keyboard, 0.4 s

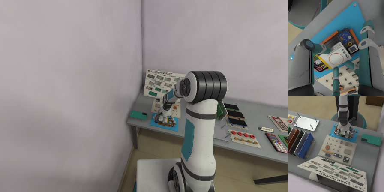R 181 751 500, 0 100 1, 26 -1 96, 55, tips 0 -36 138, 101 -33 139, 20 29 138, -20 29 138, -105 -34 136. Base. Camera 780, 0 69 73, 100 0 0

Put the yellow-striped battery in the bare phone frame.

> d1 f9 s6 x15
